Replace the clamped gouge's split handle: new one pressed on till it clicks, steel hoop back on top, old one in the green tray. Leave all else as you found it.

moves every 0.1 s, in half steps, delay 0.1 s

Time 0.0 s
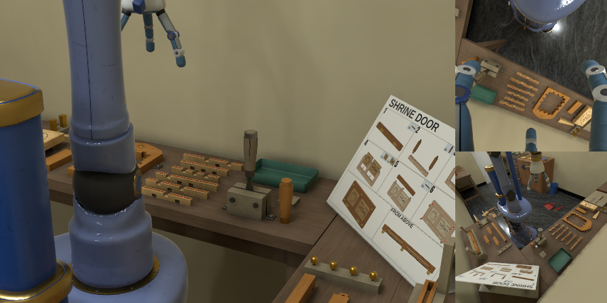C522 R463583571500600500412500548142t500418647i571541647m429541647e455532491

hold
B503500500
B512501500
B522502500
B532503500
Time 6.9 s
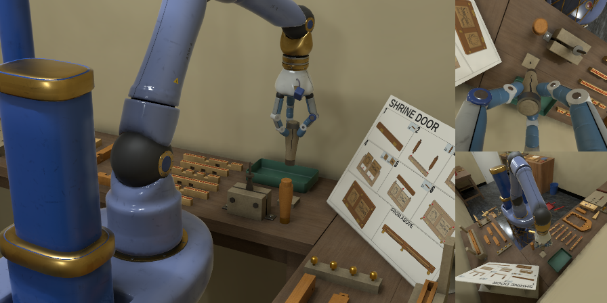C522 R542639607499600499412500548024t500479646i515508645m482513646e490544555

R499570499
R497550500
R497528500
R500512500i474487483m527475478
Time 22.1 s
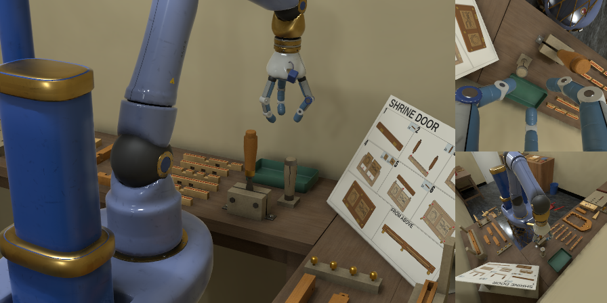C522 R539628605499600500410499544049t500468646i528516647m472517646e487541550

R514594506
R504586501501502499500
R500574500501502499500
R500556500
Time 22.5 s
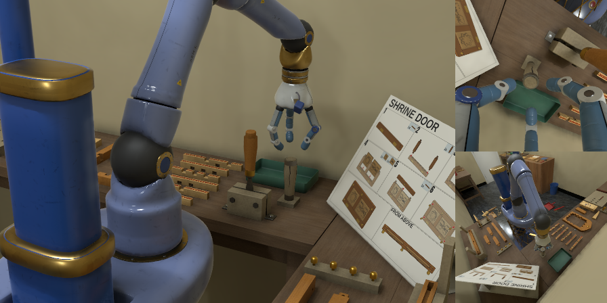C522 R541647607500600500412500547049t500468646i528516647m472517646e492545556

R500540500
R500520500
hold
hold
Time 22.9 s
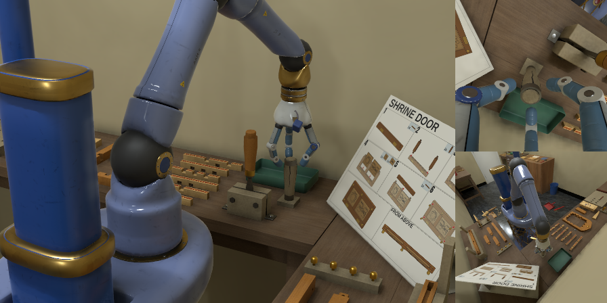C522 R541654607500600500412500548049t500468646i528516647m472517646e493546558

hold
Rt500504500i495497500m504498500
hold
Rt500504500m504497500
Rt500504500i495497500m504497500
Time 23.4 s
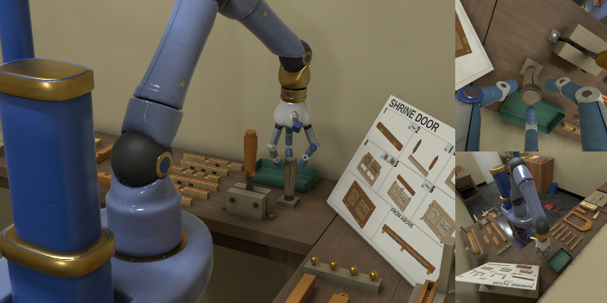C522 R541654607500600500412500548041t500471646i524514647m475515646e493546558

Rt500504500i495497500m504497500
Rt500504500i495497500m504498500
Rt500504500i495497500m504498500
Rt500504500i495497500m504498500
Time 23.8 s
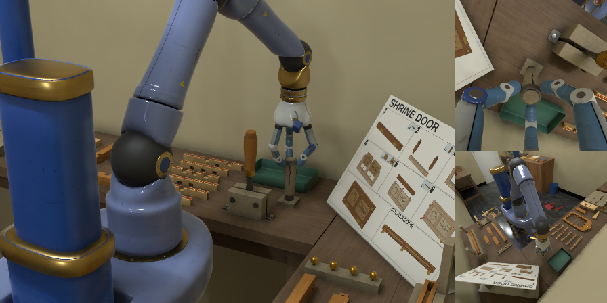C522 R541654607500600500412500548030t500476646i519511647m479512646e493546558

Rt500504500i495497499m504498500
Rt500502499i496498498m503498499
Rt500507497i490494494m510494495
Rt500512494i484491490m516491491
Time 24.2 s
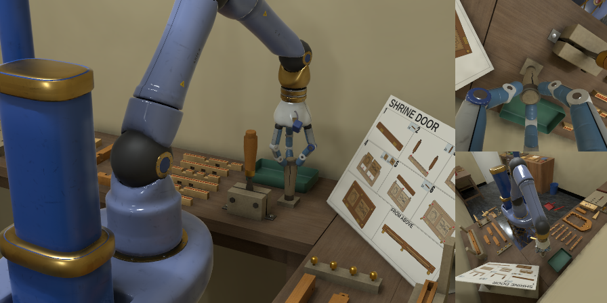C522 R541654607500600500412500548025t500478646i516509647m481511647e493546558

R501496499t500513494i483490490m518490490
R501488499m517491491
R500482500
R500478500m516490491
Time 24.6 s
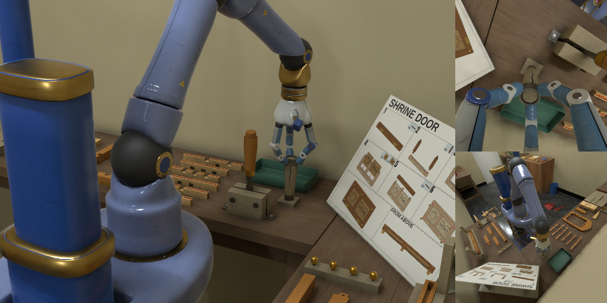C522 R542652606500600500412500548024t500479646i516508646m482511646e493546557

R500466500
R500446500
R499428499
R497410497
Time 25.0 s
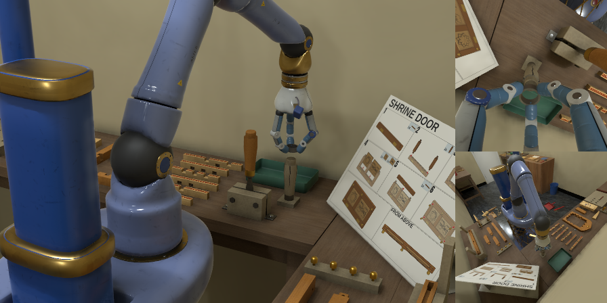C522 R541639606500600500412500548024t500479646i516508646m482510646e490543553

R484406490
R465412482
R442432470
R425460462t500513494i484492491
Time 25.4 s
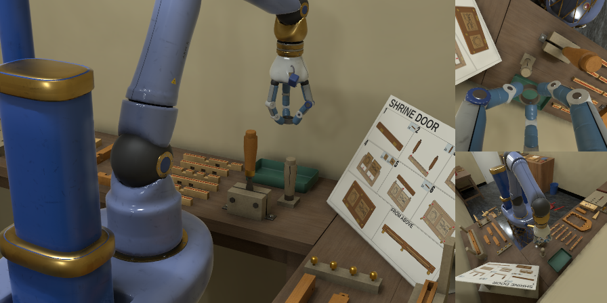C522 R535623603501600501412500548024t500479646i516508646m482510646e483537543

R417486456
R415502458
R434514467
R462524482
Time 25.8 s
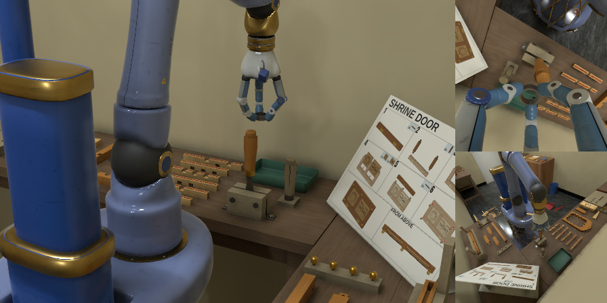C522 R519623594501600501412500548024t500479646i515509646m482510646e474533531

R487524493
hold
hold
R500500500
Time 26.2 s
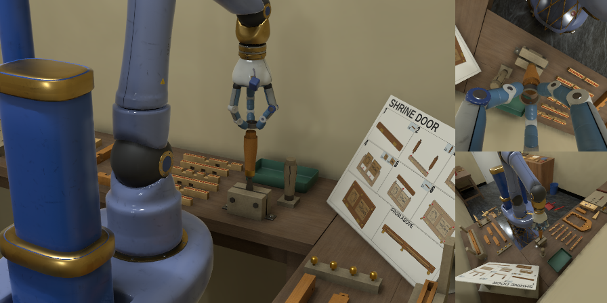C522 R517626593500600500412500548024t500479646i515509646m482510646e474533531

hold
R499502499
R497506500501500496500
R497510500
R497510500
